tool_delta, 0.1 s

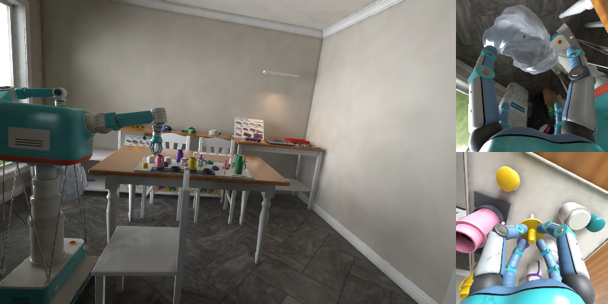R -489 402 1754, 0 100 -1, 27 1 96, 25, tips 0 -19 123, 19 0 123, 0 19 123, -19 0 123. L -1145 262 1697, 0 100 0, 100 0 10, 126, tips 0 73 123, 73 0 123, 0 -73 123, -73 0 123. Base. Camera 509, 2 19 98, 99 -12 0

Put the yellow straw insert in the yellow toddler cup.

R500500500500500500493t500504500i496500500m500496500r504500500 L500500500 B500500500
